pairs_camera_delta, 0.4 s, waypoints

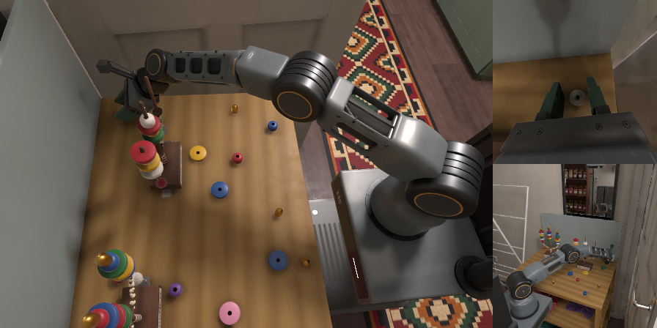R -323 -146 805, -73 41 54, -18 -89 42, 40. Base. Camera 716, 6 -44 -90

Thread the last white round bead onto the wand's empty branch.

position x=-1 y=+5 z=+13 rotation rx=+0.0 ry=-0.1 rz=+0.1
